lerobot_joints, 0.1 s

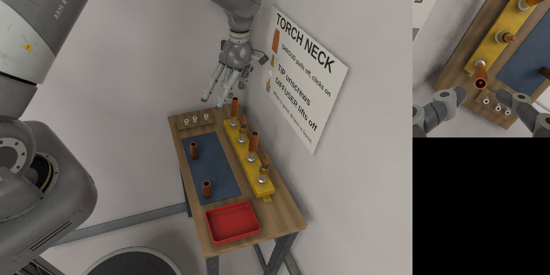R joints -16 50 -22 79 2 65 150, 709 25 1068, -2 -1 -100, -100 -4 2, 39, tips 0 -32 175, 30 125 157, 0 30 178, -30 124 157. Torso joints 937. Base. Camera 126 -442 1611, 47 50 -73, 71 -71 -3
{"j1.pos": -16.0, "j2.pos": 50.4, "j3.pos": -21.8, "j4.pos": 78.5, "j5.pos": 2.1, "j6.pos": 65.4, "j7.pos": 149.6, "grip.pos": 25, "thumb_x.pos": 0.0, "thumb_y.pos": -32.2, "thumb_z.pos": 175.4, "index_x.pos": 30.3, "index_y.pos": 124.6, "index_z.pos": 156.9, "middle_x.pos": 0.0, "middle_y.pos": 29.6, "middle_z.pos": 178.2, "ring_x.pos": -30.3, "ring_y.pos": 124.1, "ring_z.pos": 157.2, "t1.pos": 936.8, "forward.pos": 0.0, "left.pos": 0.0, "turn_left.pos": 0.0}

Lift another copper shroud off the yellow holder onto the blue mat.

{"j1.pos": -15.4, "j2.pos": 54.8, "j3.pos": -20.7, "j4.pos": 79.2, "j5.pos": 6.0, "j6.pos": 58.9, "j7.pos": 150.4, "grip.pos": 25, "thumb_x.pos": 0.0, "thumb_y.pos": -32.4, "thumb_z.pos": 175.3, "index_x.pos": 30.3, "index_y.pos": 124.7, "index_z.pos": 156.9, "middle_x.pos": 0.0, "middle_y.pos": 29.6, "middle_z.pos": 178.3, "ring_x.pos": -30.3, "ring_y.pos": 123.8, "ring_z.pos": 157.3, "t1.pos": 936.8, "forward.pos": 0.2, "left.pos": 0.0, "turn_left.pos": 0.0}
